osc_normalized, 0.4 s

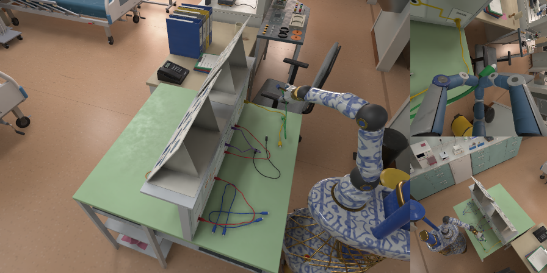R 462 -407 263, 31 -68 -66, -65 -66 38, 4, tips 0 -9 134, 7 4 131, -10 7 135. Base. Camera 525 790 1185, 21 -62 -75, -95 -32 0

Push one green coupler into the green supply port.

[-0.018, 0.036, 0.401, -0.053, -0.035, 0.411, 1.00, 0.000, 0.004, -0.010, -0.022, -0.015, -0.010, 0.015, -0.007, -0.013, 0.000, 0.000, 0.000]
